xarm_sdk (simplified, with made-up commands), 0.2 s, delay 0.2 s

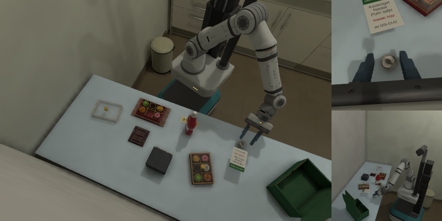R 343 520 763, 75 8 -65, 10 -99 0, 44. Base. Camera 841 390 1618, -37 -28 -88, -65 76 3
arm.set_servo_cartesian([343.0, 519.9, 762.9, 179.8, -49.3, 6.1])
arm.set_gripper_position(341)
base.move(0.0, 0.0, 0.0)

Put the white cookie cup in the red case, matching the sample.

arm.set_servo_cartesian([353.5, 519.8, 731.8, 180.0, -49.3, 5.8])
arm.set_gripper_position(301)
